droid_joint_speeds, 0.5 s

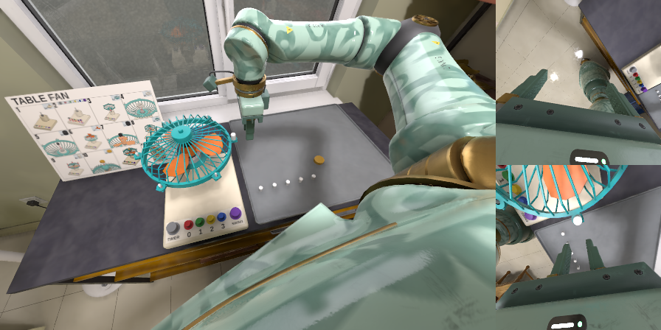R joints 103 55 -90 120 -122 112 -37, 423 -233 233, 0 0 -100, 91 -42 0, 29. L joints 31 126 -8 121 162 -106 70, 305 417 386, 0 -1 -100, 28 -96 0, 110. Torso joints 311. Base. Head -34 55. Camera 137 -40 556, 48 -32 -82, -55 -83 0

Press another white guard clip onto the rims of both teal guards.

[-0.33, 0.70, -0.10, 0.40, -0.19, -0.35, 0.22, 0.74, 0.00, 0.00, 0.00, 0.00, 0.00, 0.00, 0.00, 0.00, 0.000, 0.000, 0.000, 0.000, 0.00, 0.00]
